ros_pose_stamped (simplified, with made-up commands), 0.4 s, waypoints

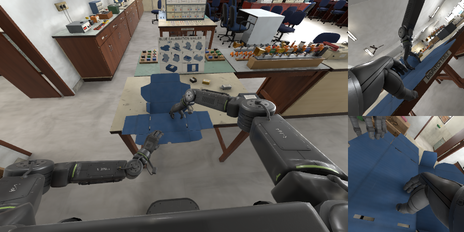R 596 -58 17, -2 -9 -100, 26 96 -9, 39, tips 13 13 105, 18 64 105, 3 65 105, -10 66 102, -23 67 92. L 441 49 24, 61 -34 -72, -63 35 -70, 53, tips 13 -6 105, 18 -71 105, 3 -72 105, -11 -72 102, -23 -74 92. Base. Head -4 50. Camera 127 -5 592, 64 -4 -77, -7 -100 0
right_pose: {position: {x: 0.5961, y: -0.0575, z: 0.0174}, orientation: {x: -0.130, y: -0.990, z: 0.047, w: 0.005}}
right_gripper: {position: 0.0389}
right_thumb: {thumb_x: 0.0128, thumb_y: 0.0133, thumb_z: 0.1048}
right_index: {index_x: 0.0177, index_y: 0.0642, index_z: 0.1053}
right_middle: {middle_x: 0.0033, middle_y: 0.0653, middle_z: 0.1053}
right_ring: {ring_x: -0.0102, ring_y: 0.0658, ring_z: 0.1023}
right_little: {little_x: -0.0234, little_y: 0.0671, little_z: 0.0916}
left_pose: {position: {x: 0.4407, y: 0.0493, z: 0.0236}, orientation: {x: -0.471, y: 0.798, z: -0.324, w: 0.190}}
left_gripper: {position: 0.0531}
left_thumb: {thumb_x: 0.0130, thumb_y: -0.0058, thumb_z: 0.1047}
left_index: {index_x: 0.0177, index_y: -0.0714, index_z: 0.1055}
left_middle: {middle_x: 0.0035, middle_y: -0.0716, middle_z: 0.1053}
left_ring: {ring_x: -0.0106, ring_y: -0.0722, ring_z: 0.1020}
left_little: {little_x: -0.0231, little_y: -0.0741, little_z: 0.0919}
base: {forward: 0.0000, left: 0.0000, turn_left: 0.000}
head: {pan: -0.069, tilt: 0.872}

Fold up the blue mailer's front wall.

right_pose: {position: {x: 0.5953, y: -0.0588, z: 0.0089}, orientation: {x: -0.135, y: -0.989, z: 0.053, w: 0.006}}
right_gripper: {position: 0.0432}
right_thumb: {thumb_x: 0.0127, thumb_y: 0.0127, thumb_z: 0.1048}
right_index: {index_x: 0.0176, index_y: 0.0714, index_z: 0.1063}
right_middle: {middle_x: 0.0033, middle_y: 0.0682, middle_z: 0.1056}
right_ring: {ring_x: -0.0102, ring_y: 0.0662, ring_z: 0.1022}
right_little: {little_x: -0.0234, little_y: 0.0677, little_z: 0.0915}
left_pose: {position: {x: 0.4843, y: 0.0477, z: 0.0703}, orientation: {x: -0.490, y: 0.834, z: -0.217, w: 0.129}}
left_gripper: {position: 0.0454}
left_thumb: {thumb_x: 0.0124, thumb_y: -0.0086, thumb_z: 0.1042}
left_index: {index_x: 0.0176, index_y: -0.0715, index_z: 0.1056}
left_middle: {middle_x: 0.0035, middle_y: -0.0714, middle_z: 0.1056}
left_ring: {ring_x: -0.0106, ring_y: -0.0727, ring_z: 0.1020}
left_little: {little_x: -0.0231, little_y: -0.0747, little_z: 0.0918}
base: {forward: 0.0005, left: 0.0002, turn_left: 0.000}
